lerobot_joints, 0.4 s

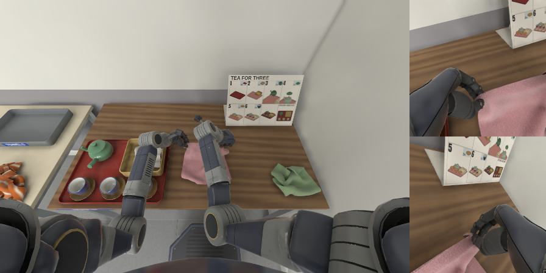R joints -59 37 53 67 -64 -78 72, 527 -90 104, 0 -1 -100, 55 -84 0, 0, tips 16 45 122, 24 56 125, 5 54 124, -10 43 56, -22 42 51. L joints 11 14 -15 81 26 -60 10, 528 95 96, -8 -47 -88, -100 0 10, 0, tips 15 -43 122, 23 -57 125, 7 -56 124, -10 -43 56, -22 -41 51. Torso joints 715. Base. Head 0 54. Camera 106 1 766, 58 0 -82, 0 -100 0
{"right_j1.pos": -59.0, "right_j2.pos": 37.1, "right_j3.pos": 53.0, "right_j4.pos": 66.8, "right_j5.pos": -64.0, "right_j6.pos": -78.2, "right_j7.pos": 71.9, "right_grip.pos": 0, "right_thumb_x.pos": 15.9, "right_thumb_y.pos": 44.8, "right_thumb_z.pos": 121.9, "right_index_x.pos": 23.8, "right_index_y.pos": 56.4, "right_index_z.pos": 125.0, "right_middle_x.pos": 4.8, "right_middle_y.pos": 54.4, "right_middle_z.pos": 124.0, "right_ring_x.pos": -9.7, "right_ring_y.pos": 43.2, "right_ring_z.pos": 55.8, "right_little_x.pos": -21.9, "right_little_y.pos": 41.8, "right_little_z.pos": 51.1, "left_j1.pos": 10.9, "left_j2.pos": 14.2, "left_j3.pos": -15.0, "left_j4.pos": 80.8, "left_j5.pos": 26.2, "left_j6.pos": -60.2, "left_j7.pos": 9.5, "left_grip.pos": 0, "left_thumb_x.pos": 15.4, "left_thumb_y.pos": -43.3, "left_thumb_z.pos": 122.5, "left_index_x.pos": 23.5, "left_index_y.pos": -57.2, "left_index_z.pos": 124.6, "left_middle_x.pos": 7.5, "left_middle_y.pos": -55.5, "left_middle_z.pos": 124.1, "left_ring_x.pos": -10.0, "left_ring_y.pos": -42.6, "left_ring_z.pos": 55.7, "left_little_x.pos": -21.7, "left_little_y.pos": -41.4, "left_little_z.pos": 51.2, "t1.pos": 714.8, "forward.pos": 0.0, "left.pos": 0.0, "turn_left.pos": 0.0, "pan.pos": -0.1, "tilt.pos": 54.5}

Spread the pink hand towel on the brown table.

{"right_j1.pos": -51.5, "right_j2.pos": 41.3, "right_j3.pos": 51.1, "right_j4.pos": 55.1, "right_j5.pos": -67.1, "right_j6.pos": -73.6, "right_j7.pos": 76.8, "right_grip.pos": 0, "right_thumb_x.pos": 18.3, "right_thumb_y.pos": 65.1, "right_thumb_z.pos": 111.9, "right_index_x.pos": 21.1, "right_index_y.pos": 44.3, "right_index_z.pos": 119.9, "right_middle_x.pos": 4.9, "right_middle_y.pos": 44.3, "right_middle_z.pos": 118.1, "right_ring_x.pos": -9.8, "right_ring_y.pos": 43.4, "right_ring_z.pos": 55.6, "right_little_x.pos": -21.5, "right_little_y.pos": 41.6, "right_little_z.pos": 51.3, "left_j1.pos": 9.4, "left_j2.pos": 20.1, "left_j3.pos": -15.2, "left_j4.pos": 69.7, "left_j5.pos": 27.7, "left_j6.pos": -55.9, "left_j7.pos": 8.4, "left_grip.pos": 0, "left_thumb_x.pos": 18.3, "left_thumb_y.pos": -64.8, "left_thumb_z.pos": 112.4, "left_index_x.pos": 21.1, "left_index_y.pos": -45.3, "left_index_z.pos": 119.7, "left_middle_x.pos": 5.8, "left_middle_y.pos": -44.6, "left_middle_z.pos": 118.6, "left_ring_x.pos": -9.8, "left_ring_y.pos": -42.6, "left_ring_z.pos": 55.9, "left_little_x.pos": -21.3, "left_little_y.pos": -41.4, "left_little_z.pos": 51.3, "t1.pos": 714.7, "forward.pos": -0.1, "left.pos": 0.0, "turn_left.pos": 0.0, "pan.pos": -0.1, "tilt.pos": 54.5}
